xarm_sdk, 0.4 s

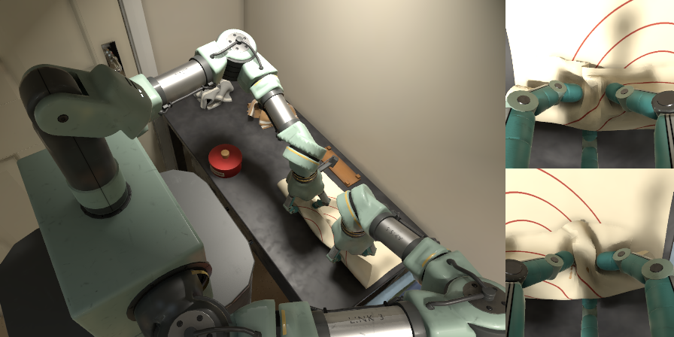R 465 -145 876, 17 0 -99, -48 -87 -9, 38, tips 0 -28 145, 19 6 143, -28 16 147. L 462 22 876, 17 0 -98, 50 -86 9, 38, tips 0 27 145, 19 -6 143, -29 -17 147. Base. Camera 36 -342 1732, 34 50 -80, 84 -55 2
right.set_servo_cartesian([465.3, -145.4, 876.3, -175.0, -8.4, -29.7])
right.set_gripper_position(225)
right.move_thumb(0.0, -28.0, 145.0)
right.move_index(19.3, 6.0, 142.7)
right.move_middle(-27.9, 16.0, 146.6)
left.set_servo_cartesian([462.4, 22.5, 876.0, 175.0, -8.7, 31.0])
left.set_gripper_position(226)
left.move_thumb(0.0, 27.3, 144.7)
left.move_index(18.9, -6.3, 142.9)
left.move_middle(-28.9, -16.8, 146.9)
base.move(0.0, 0.0, 0.0)

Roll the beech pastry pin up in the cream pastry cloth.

right.set_servo_cartesian([469.9, -146.0, 884.8, -180.3, 0.5, -29.2])
right.set_gripper_position(219)
right.move_thumb(0.0, -28.8, 146.1)
right.move_index(23.7, 14.1, 146.5)
right.move_middle(-23.2, 13.6, 146.1)
left.set_servo_cartesian([467.2, 22.3, 885.5, 180.0, 0.5, 30.2])
left.set_gripper_position(151)
left.move_thumb(0.0, 23.5, 145.5)
left.move_index(17.4, -10.4, 144.4)
left.move_middle(-17.6, -10.2, 144.4)
